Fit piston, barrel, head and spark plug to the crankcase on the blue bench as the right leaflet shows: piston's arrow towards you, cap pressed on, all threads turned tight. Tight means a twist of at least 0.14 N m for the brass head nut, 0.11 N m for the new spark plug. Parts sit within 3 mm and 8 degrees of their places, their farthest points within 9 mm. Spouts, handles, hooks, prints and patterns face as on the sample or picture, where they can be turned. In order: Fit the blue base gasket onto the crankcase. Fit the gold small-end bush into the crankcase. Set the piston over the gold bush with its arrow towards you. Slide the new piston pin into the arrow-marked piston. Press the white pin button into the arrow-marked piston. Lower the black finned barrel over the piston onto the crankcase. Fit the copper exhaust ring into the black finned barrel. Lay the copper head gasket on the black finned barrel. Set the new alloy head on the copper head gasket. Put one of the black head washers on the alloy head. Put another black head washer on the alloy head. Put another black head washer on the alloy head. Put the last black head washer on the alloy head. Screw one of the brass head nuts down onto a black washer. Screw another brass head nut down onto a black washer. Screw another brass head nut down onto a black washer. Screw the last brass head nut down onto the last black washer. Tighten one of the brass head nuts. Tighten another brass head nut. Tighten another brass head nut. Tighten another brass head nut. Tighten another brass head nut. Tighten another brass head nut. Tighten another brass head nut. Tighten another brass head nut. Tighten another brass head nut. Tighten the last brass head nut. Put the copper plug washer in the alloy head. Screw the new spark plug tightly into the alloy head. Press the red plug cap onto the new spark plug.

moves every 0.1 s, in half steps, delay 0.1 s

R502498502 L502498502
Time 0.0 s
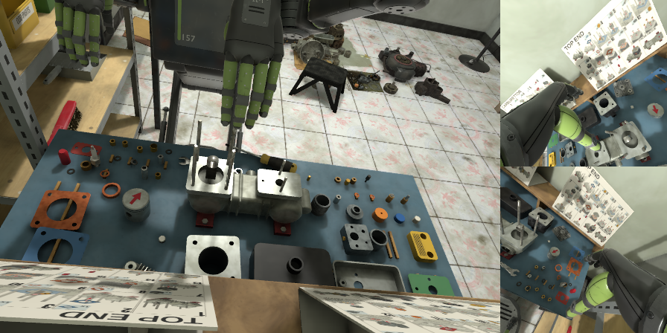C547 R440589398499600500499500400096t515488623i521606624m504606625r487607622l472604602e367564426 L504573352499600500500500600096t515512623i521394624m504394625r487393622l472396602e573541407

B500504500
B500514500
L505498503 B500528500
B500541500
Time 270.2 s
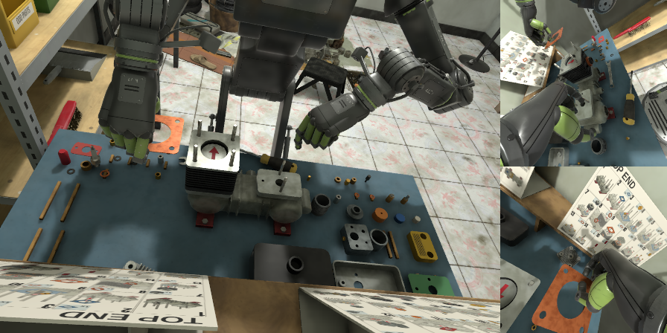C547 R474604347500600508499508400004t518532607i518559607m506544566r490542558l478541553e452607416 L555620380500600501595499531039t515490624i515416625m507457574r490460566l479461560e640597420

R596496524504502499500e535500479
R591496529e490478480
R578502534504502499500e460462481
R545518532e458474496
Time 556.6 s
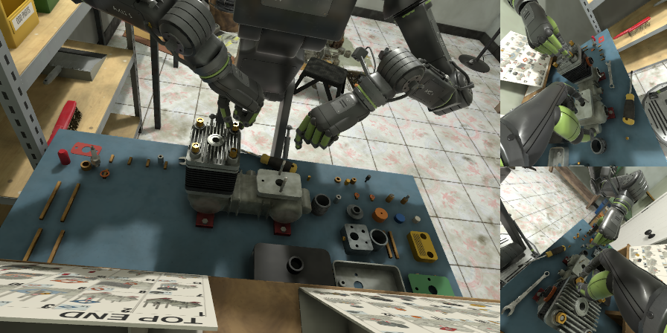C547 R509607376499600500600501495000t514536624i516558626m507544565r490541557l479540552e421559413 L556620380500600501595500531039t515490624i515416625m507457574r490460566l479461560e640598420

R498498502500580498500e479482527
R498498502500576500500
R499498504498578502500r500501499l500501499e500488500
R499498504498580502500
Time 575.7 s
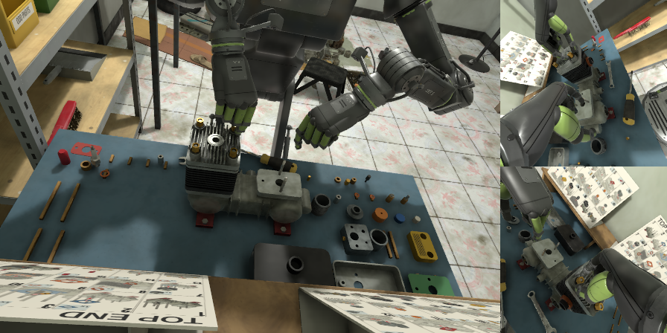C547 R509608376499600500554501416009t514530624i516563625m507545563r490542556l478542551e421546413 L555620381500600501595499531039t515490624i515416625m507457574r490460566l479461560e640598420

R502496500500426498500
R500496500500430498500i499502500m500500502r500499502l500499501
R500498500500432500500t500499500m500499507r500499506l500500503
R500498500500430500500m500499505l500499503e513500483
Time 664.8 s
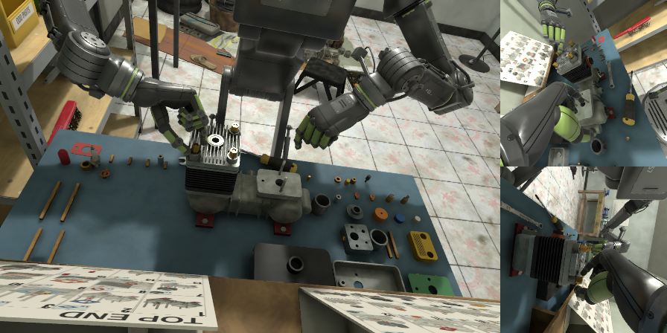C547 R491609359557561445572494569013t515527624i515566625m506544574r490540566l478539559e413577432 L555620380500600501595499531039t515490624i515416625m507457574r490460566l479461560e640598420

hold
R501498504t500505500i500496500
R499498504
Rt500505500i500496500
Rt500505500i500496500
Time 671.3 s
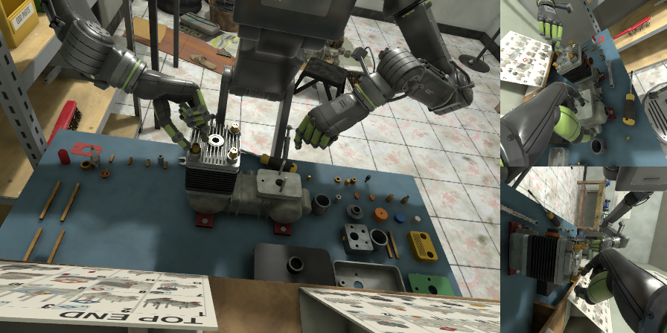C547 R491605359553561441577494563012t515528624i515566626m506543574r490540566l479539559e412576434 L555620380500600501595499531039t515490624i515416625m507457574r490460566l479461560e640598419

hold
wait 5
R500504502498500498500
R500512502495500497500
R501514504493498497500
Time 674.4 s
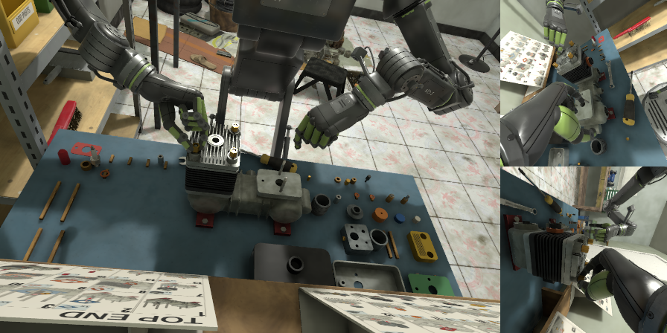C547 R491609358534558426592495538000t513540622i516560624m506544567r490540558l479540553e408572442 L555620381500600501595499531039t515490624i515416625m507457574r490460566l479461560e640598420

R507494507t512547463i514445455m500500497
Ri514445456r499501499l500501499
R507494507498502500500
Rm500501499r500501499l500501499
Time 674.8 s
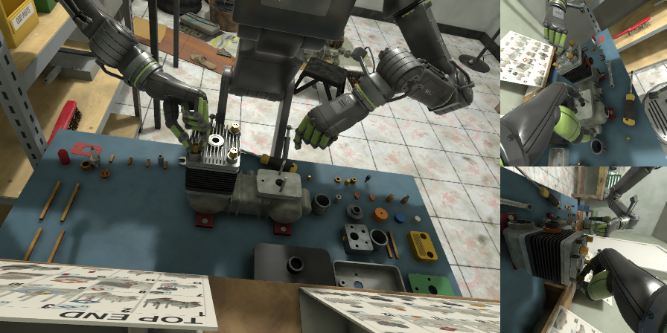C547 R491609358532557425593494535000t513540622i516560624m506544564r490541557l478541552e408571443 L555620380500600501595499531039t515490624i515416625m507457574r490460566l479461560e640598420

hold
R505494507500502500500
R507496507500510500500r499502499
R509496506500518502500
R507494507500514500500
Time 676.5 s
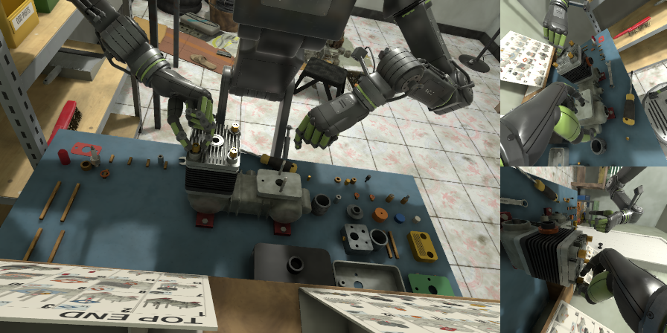C547 R492609359524557422596494526006t512533622i516563624m506545563r489543555l478542551e407569444 L555620380500600501595499531039t515490624i515416625m507457574r490460566l479461560e640598419

R502498502t500502499
hold
R500498502500498502500t500503499
R500496500505490503500t501505499
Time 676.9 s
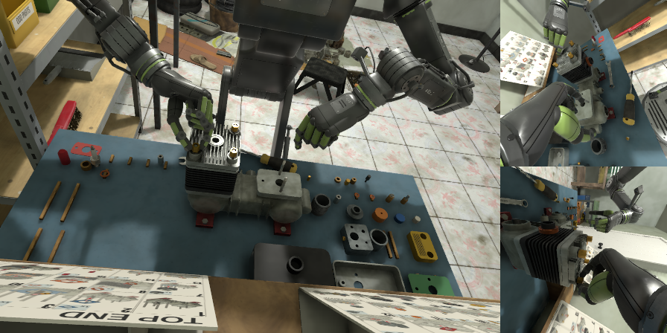C547 R492609359524557422596495526004t512533622i516560624m506545563r489543555l478542551e407569443 L555620380500600501595499531039t515490624i515416625m507457574r490460566l479461560e640598419

R500496500509484506500t501506498
R500496500510480508500t501506498
R500494500510478508500t502507497i500498499
R502494500512478508500t502507497
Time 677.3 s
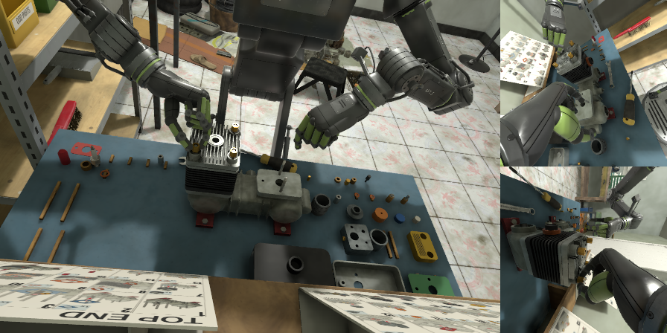C547 R491609359532564430592498540002t513535621i516560624m506545563r489543555l478542551e409571440 L555620380500600501595499531039t515490624i515416625m507457574r490460566l479461560e640598419

R502494500512480508500t501508497i500497499
R502494500510480508500
R502494500510478508500
R502494500510478508500t500508497i500496499
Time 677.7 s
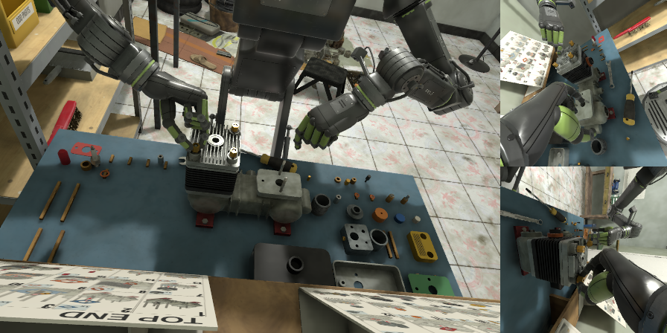C547 R491609359537570440585499552002t514536621i516561624m506545563r489543555l478542551e411572435 L555620380500600501595499531039t515490624i515416625m507457574r490460566l479461560e640598419

R504496499510482508500t500508497i501496499
R504496501507490505500t500509497i501495499
R505496503502496502500
hold
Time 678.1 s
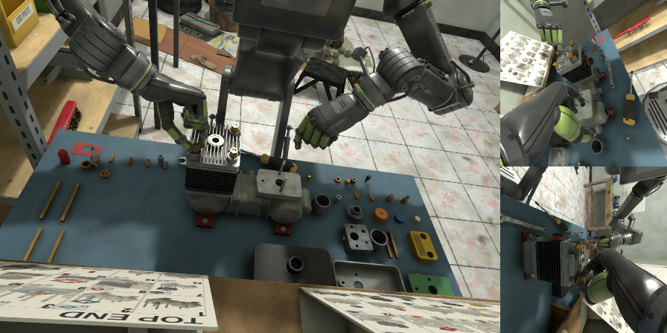C547 R491608358541575448579499561001t514537621i516561624m506545563r489543555l478542551e414573429 L555620380500600501595499531039t515490624i515416625m507457574r490460566l479461560e640598419

Ri501494498
Rt502509499i501492498m500499511r501497510l501498508
R506500501t504527489i505472486m500499509r501497508l501498507
R506502499t508544472i510456469m500500503r500499503l501499502
Rt509549463i512454461m500500497r500500497
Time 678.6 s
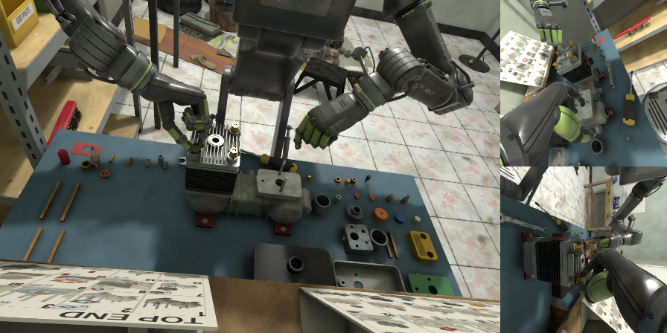C547 R491608358541575448579499561000t515537622i516558624m506544571r490540563l479539557e414573428 L555620381500600501595499531039t515490624i515416625m507457574r490460566l479461560e640598420

Rt509549463i512453461
Rm500500497r500500497l500501498
Rt509545466i513450461m500500497l500501498
Rt508544467i513449460m500500497r500501497l500501498
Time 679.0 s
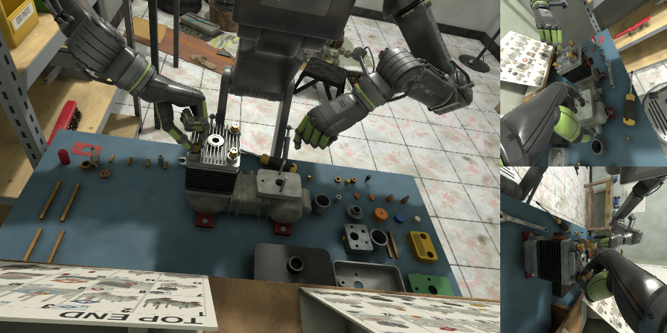C547 R490609358541575448579499561000t515541621i516562624m506544567r490541559l479540554e414573428 L555620380501600501595499531039t515490624i515416625m507457574r490460566l479461560e640598419

hold
Rm500501498l500501498
R511502504500502500500m500501498r499501499
R513502506500516500500
R514500507500532500500
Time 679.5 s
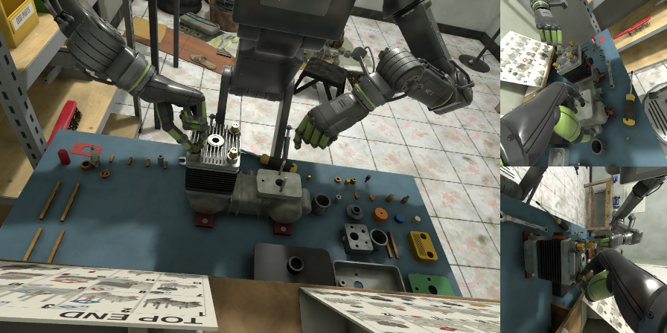C547 R490609358540575448579499561000t515541621i516562623m507545564r490542557l478541551e414573428 L555620380500600501595499531039t515490624i515416625m507457574r490460566l479461560e640598420

R514502507500540502500
R515502505500542502500
R515500503498542500500t510545465i512450462r500501499
R513500502498538498500e492484512
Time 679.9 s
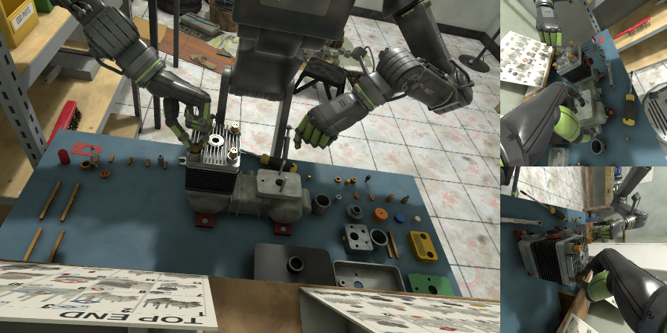C547 R491609358522576439594500534000t512540621i516560622m507545563r490542556l478542551e411570434 L555620381500600501595499531039t515490624i515416625m507457574r490460566l479461560e640598420

R511500502500524498500t512547464i511452465
R510498500
hold
Rt514547463
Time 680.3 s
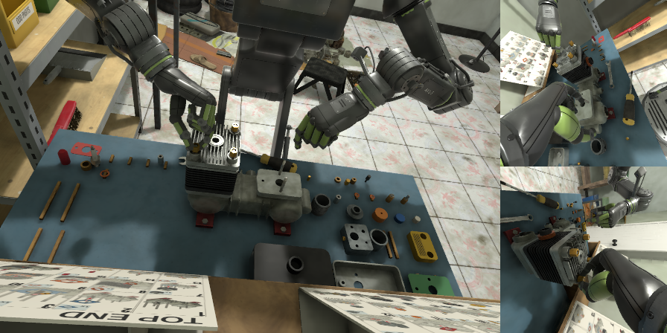C547 R491609358513576437598500520000t511540621i517560622m507545563r490543556l478542551e410569435 L555620380500600501595499531039t515490624i515416625m507457574r490460566l479461560e640598420

R508498500498502500500
R510500500498510500500
R510500498498518500500
R510500498498514500500
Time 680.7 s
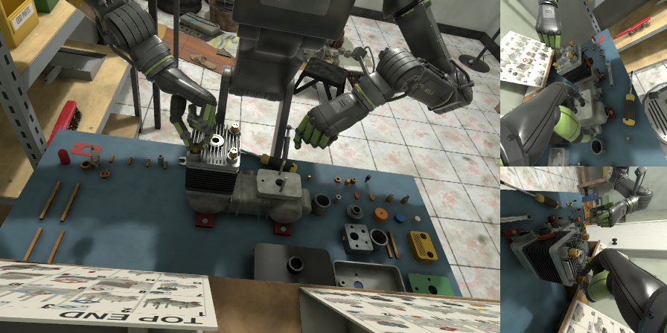C547 R491609358511576436599500517000t511539621i517560622m507545563r490543556l478542551e410569435 L555620380500600501595499531039t515490624i515416625m507457574r490460566l479461560e640598420

hold
hold
Rt514547462i511453467
hold
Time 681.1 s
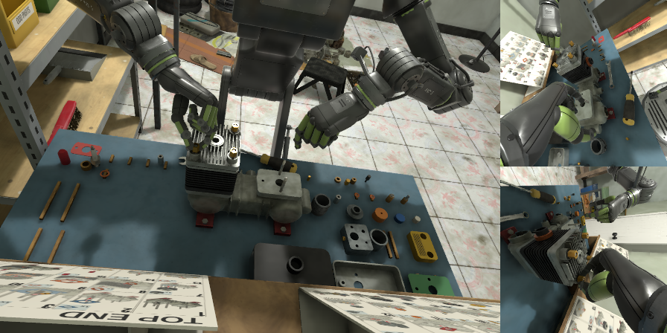C547 R491609358508576435599500511000t511539621i517560622m507545563r490543556l478542551e410569436 L555620381501600501595499531039t515490624i515416625m507457574r490460566l479461560e640598420

hold
R510500498500514500500
R512500498500526500500
R510500498498520500500t514548461
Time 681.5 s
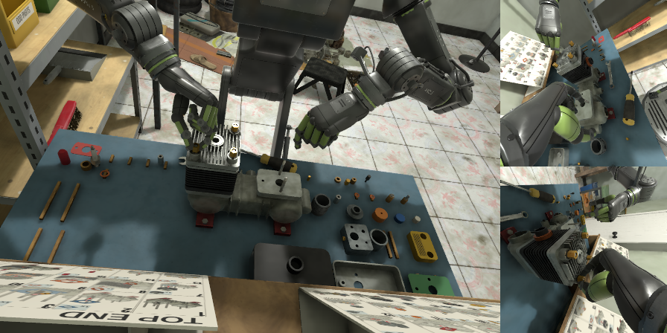C547 R491609358505576435600500507000t512539621i517560622m507545563r490543556l478542551e410569435 L555620381500600501595499531039t515490624i515416625m507457574r490460566l479461560e640598420

hold
hold
hold
R509500496498508500500
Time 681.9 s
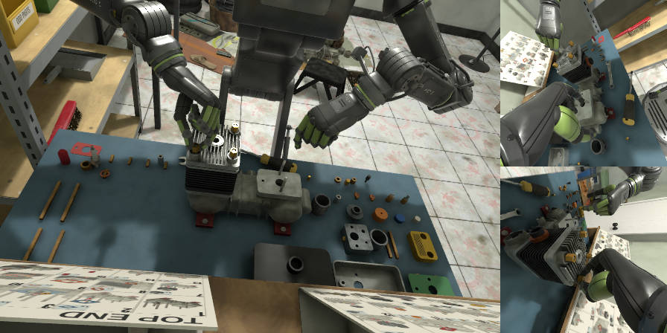C547 R491609358499576435600500499000t511539621i517560622m507545563r490543556l478542551e410569435 L555620381500600501595499531039t515490624i515416625m507457574r490460566l479461560e640598420

R509500494498516500500t515548460i511453468
hold
hold
hold
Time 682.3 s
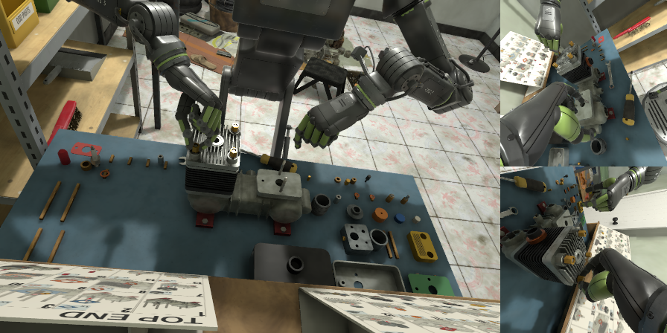C547 R491609358495576435600500492000t512539622i517560622m507545563r490543556l478542551e410570435 L555620381500600500595499531039t515490624i515416625m507457574r490460566l479461560e640598420

hold
R509502494500512500500
R511502494500522500500
R509500494498518500500
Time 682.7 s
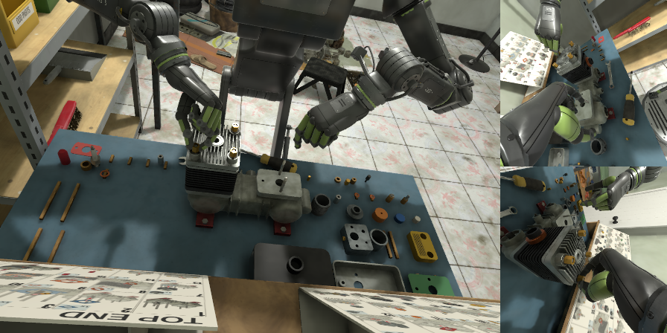C547 R491609358493576435599500489000t512540621i516560622m507545563r490543556l478542551e411571435 L555620381500600500595499531039t515490624i515416625m507457574r490460566l479461560e640598420

hold
Rt515548459
hold
Rt512540472i508462479
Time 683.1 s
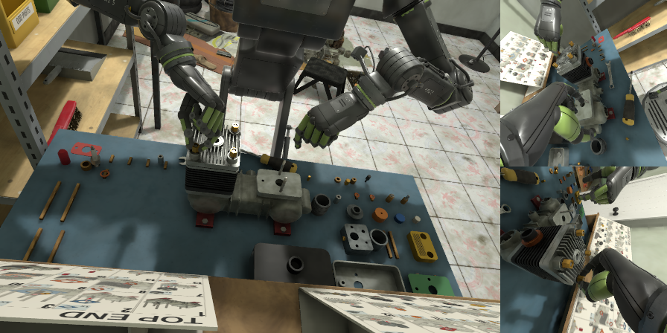C547 R491609358488575435598500481000t512540621i517560622m507545563r490543556l478542551e411572434 L555620381500600501595499531039t515490624i515416625m507457574r490460566l479461560e640598420

Rt504516494i502486496
R507502495500502500500t500499500i500501500
Rt500499499i500505500
Rt500498499i499507501
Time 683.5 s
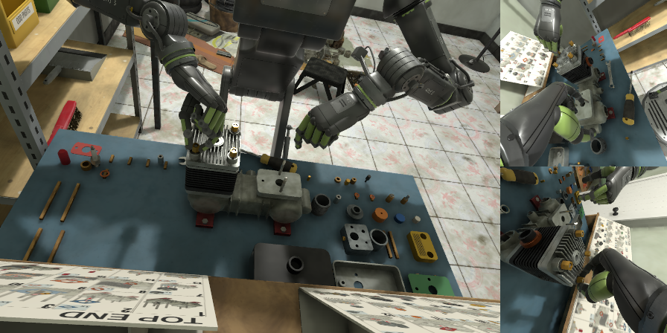C547 R492609358487576436598500481001t512536623i517559622m507545563r490543556l478542551e412573434 L556620381500600501595499531039t515490624i515416625m507457574r490460566l479461560e640598420

Rt501489501i499509502m500499505r500498504l500498504
Rt503490502m500498507r500499505l501499504
Ri499505502m500499507r500500506l501499505
R503500504500496500500i499503502m500500506r500499506l501499504
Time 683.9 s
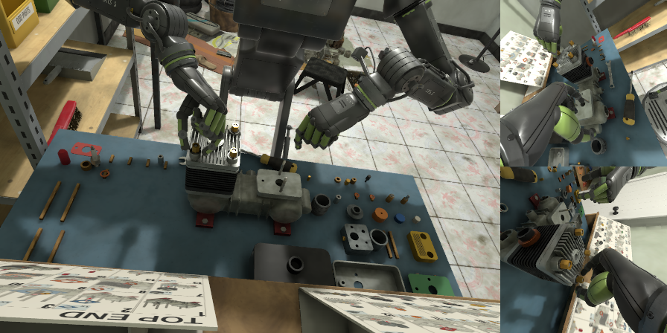C547 R492609357487575436598500480014t514526623i516567624m507543568r490541560l478540555e412573433 L555620380500600501595499531039t515490624i515416625m507457574r490460566l479461560e640598419

R501502504500476500500m500501505l501499504
R497502505500456502500t500499501r500499503
R495502505502450502500i500501500m499501502
R495502505502448500500i500501500
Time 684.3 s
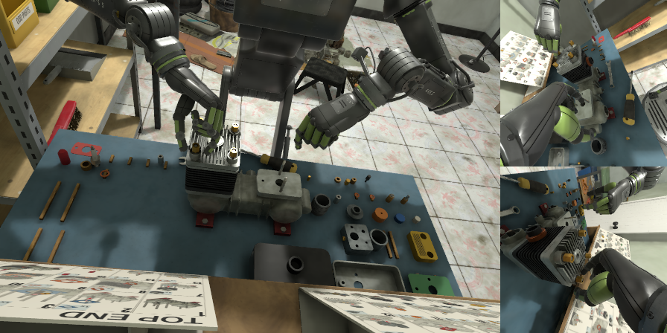C547 R492609357501575434600501502017t514524624i515569625m507543574r490540565l478539559e410570434 L555620380500600501595499531039t515490624i515416625m507457574r490460566l479461560e640598419

R495502505500446500500
R494500503500440500500
R494500503502434500500
R494498501500432500500
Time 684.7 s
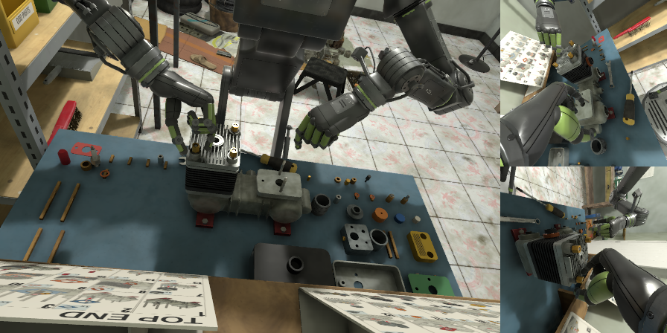C547 R492609358529576441590500544018t514524625i515570625m506543574r490540566l479539559e411569433 L555620380500600501595499531039t515490624i515416625m507457574r490460566l479461560e640598419

R496498499500434500500
R496496499500434500500
R495496497500434500500e547504430
R497496496500434502500
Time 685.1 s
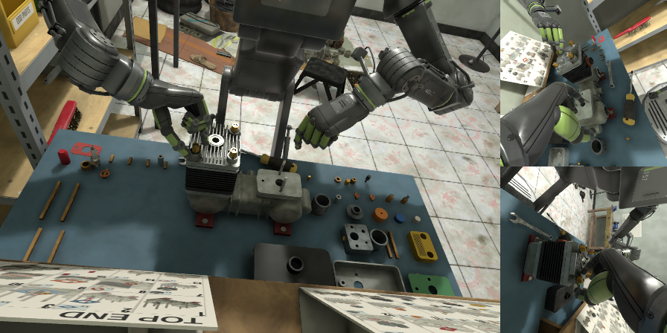C547 R491608358557575466552500586018t514524625i515570625m506543574r490540566l479539559e421574418 L555620380500600501595499531039t515490624i515416625m507457574r490460566l479461560e640598419

R497496496500438502500
R498498498500462502500
hold
hold
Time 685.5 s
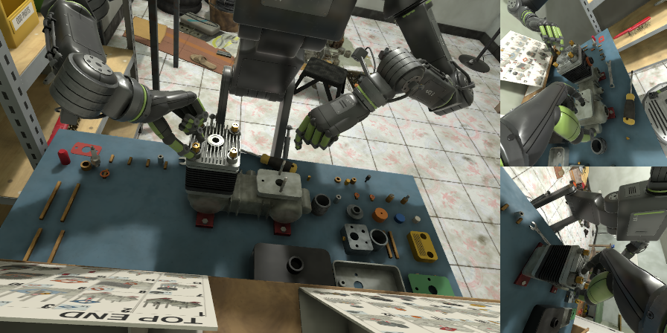C547 R491608358565575484524500597018t514524625i515570625m506543574r490540566l479539559e429573409 L556620380500600501595499531039t515490624i515416625m507457574r490460566l479461560e640598419

hold
hold
hold
R502500500t501506500i500496500
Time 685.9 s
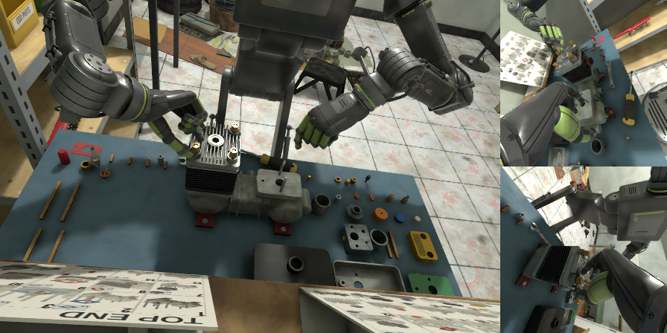C547 R491608358564575484525500597018t514524625i515570625m506543574r490540566l479539559e429573409 L555620380500600501595499531039t515490624i515416625m507457574r490460566l479461560e640598420

R500500502500498500500
Rt501506500i500496500
Rt500505500i500496500
Rt500505500i500496500
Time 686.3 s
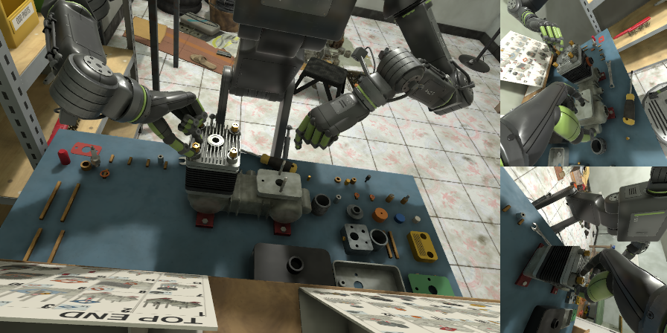C547 R490608358564575484524500597008t515531625i516565625m506543574r490540566l479539559e429574409 L555620380500600501595499531039t515490624i515416625m507457574r490460566l479461560e640598420

Rt500505500i500496500
Rt500505500i500495500
Rt500501499i500495500
Ri500495500
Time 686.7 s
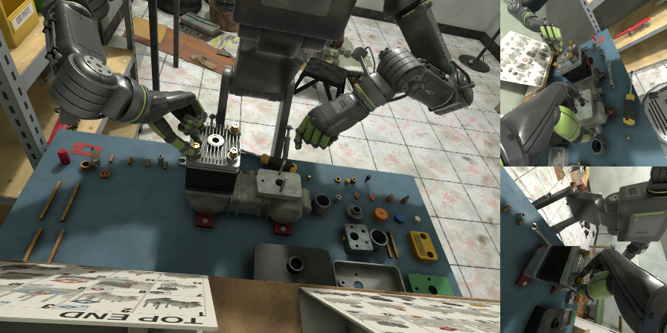C547 R490608358564575484524500597003t515534625i516561626m506543574r490540566l479539559e429574409 L555620380500600501595499531039t515490624i515416625m507457574r490460566l479461560e640598420

Rt501513496i502489497
Rt504537483i506468483m500500497r500500498l500500498
Rt509553464i512454463r500500497
Rt510555456i513451455m500500497r500500497l501500497
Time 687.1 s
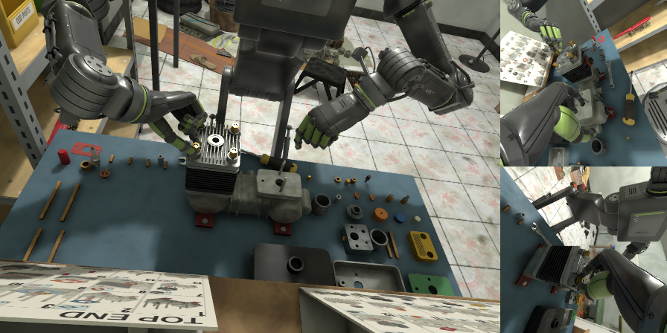C547 R491608358564575484524500597000t516537624i516558625m506544572r490540564l479539558e429574409 L555620380500600501595499531039t515490624i515416625m507457574r490460566l479461560e640598420

R501498504500504500500t510555456i513450455m500500497r500500497
R502498508500516500500t509553458m500500497r500500497l501501498
R505496513500528500500t509550461m500500497r500500497l500500498
R505496515500534500500t508546463i514446456m500500497r500500497l500500498
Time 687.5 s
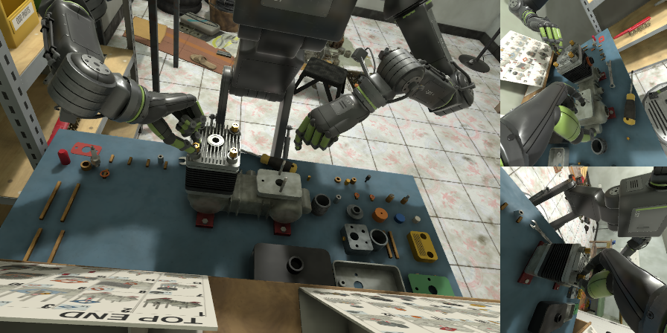C547 R490609357562575477535500594000t516543622i516561624m506544568r490540560l479540555e426574412 L555620380500600501595499531039t515490624i515416625m507457574r490460566l479461560e640598420

R507498515500536500500e467496539
R509498513500538500500t510547462m500500497r500501498l500501498
R509498513500534500500t510545463m500500497r500501498
R508498511500520500500t511545464l500501498
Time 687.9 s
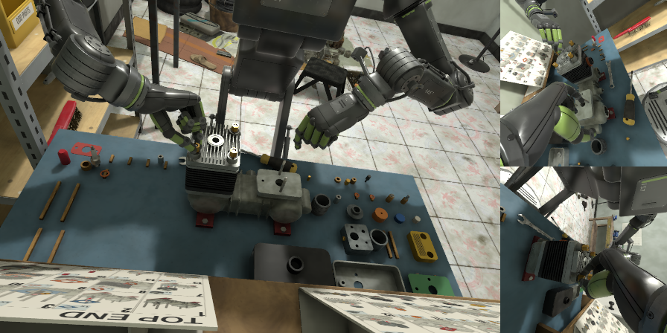C547 R490609357554575462557500582000t513544622i516559623m506544565r490541558l479540553e420573418 L555620380500600501595499531039t515490624i515416625m507457574r490460566l479461560e640598420

R508498509500508500500i514449458m500501498r500501499
Rl500501499
hold
Rt512544466i512451463r499501499
Rt511539473i511455470
Rt510534479i509460477r500501499l500501499
Rt509532482i507463480
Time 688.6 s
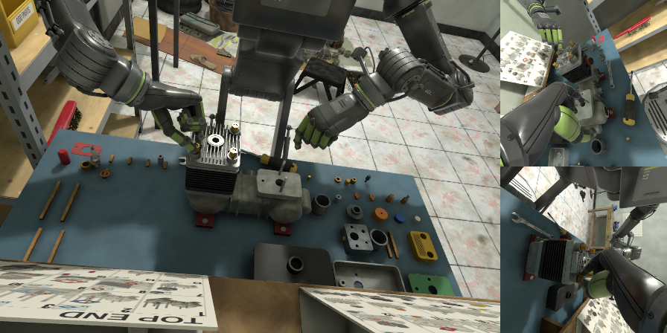C547 R491609357552575459562500578000t513543622i516559623m506545563r490542556l479541551e418573421 L555620380500600501595499531039t515490624i515416625m507457574r490460566l479461560e640598420

Rt509531484i507465483
Rt509532484i506468484
R504500501500502500500t509532483i506470484
R504500501500510500500t509533483i505472485
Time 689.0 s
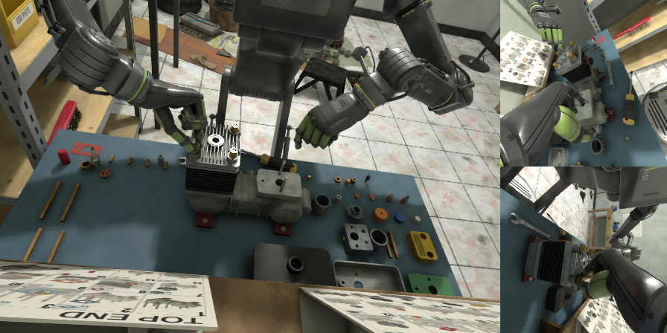C547 R491609358552575459562500579000t513538624i517556624m506545563r490543555l479542550e418573422 L555620381500600501595499531039t515490624i515416625m507457574r490460566l479461560e640598420

R506500501500516500500t509532484
R506500501500514500500i505473486
R502500502
Rt505531485
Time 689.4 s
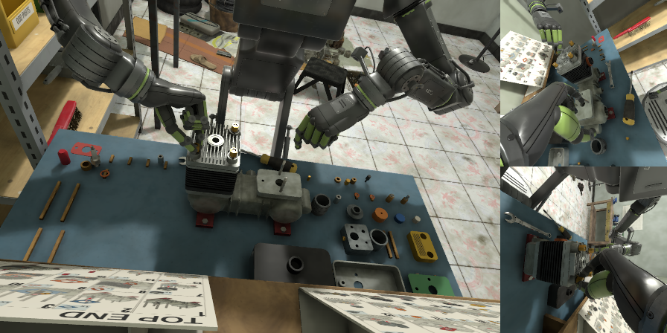C547 R492609358548575456568499573000t514539624i517553624m506545563r490543555l479542550e417573423 L555620380500600501595499531039t515490624i515416625m507457574r490460566l479461560e640598419

R500500500498500500500t505530485
hold
R502500500
Rt509529486
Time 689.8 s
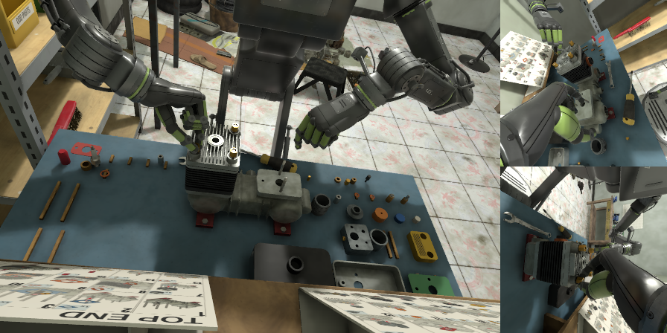C547 R492609358548575455568500573000t510540623i517553624m506545563r490543555l479542550e417573424 L555620381500600501595499531039t515490624i515416625m507457574r490460566l479461560e640598419

hold
hold
hold
hold
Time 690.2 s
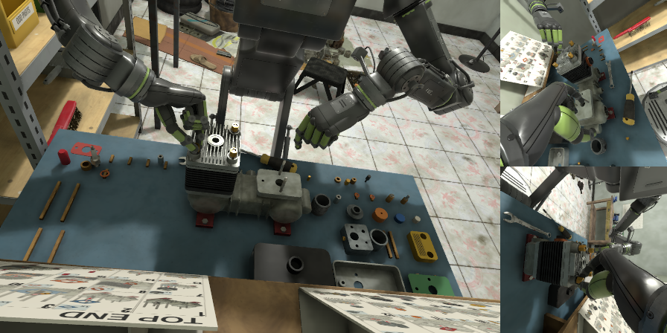C547 R492609358548575455568500573000t510540623i517553624m506545563r490543555l479542550e417573424 L555620380500600501595499531039t515490624i515416625m507457574r490460566l479461560e640598419

Rt508529486
hold
hold
hold
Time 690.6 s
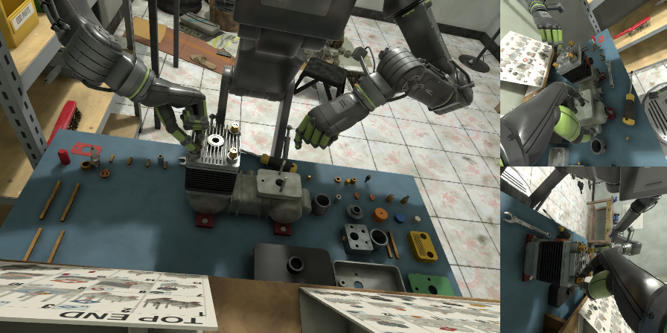C547 R491609358548575455568500573000t510540623i517553624m506545563r490543555l479542550e417573424 L555620381500600501595499531039t515490624i515416625m507457574r490460566l479461560e640598419

hold
hold
hold
hold
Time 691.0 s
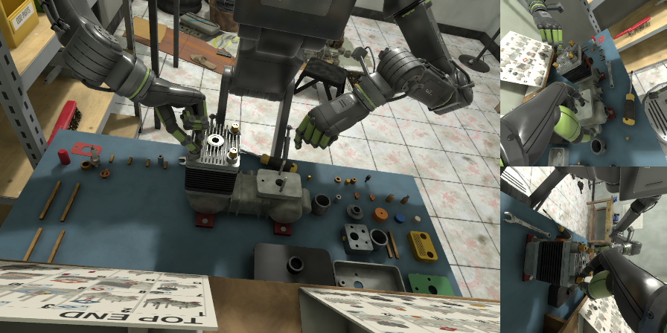C547 R491609358548575455568500573000t510540623i517553624m506545563r490543555l479542550e417573424 L555620380500600501595499531039t515490624i515416625m507457574r490460566l479461560e640598419

hold
hold
hold
hold
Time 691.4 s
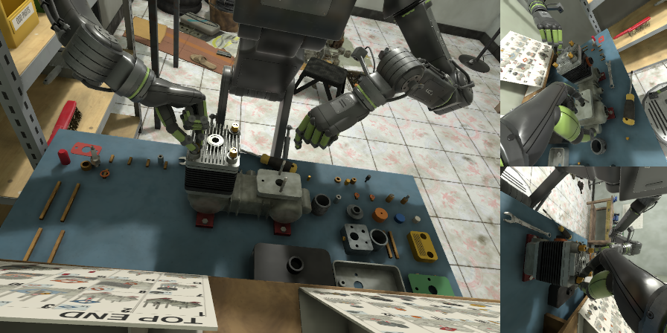C547 R491609358548575455568500573000t510540623i517553624m506545563r490543555l479542550e417573424 L555620381500600501595499531039t515490624i515416625m507457574r490460566l479461560e640598419

hold
Ri504476488
hold
hold
Ri504476487
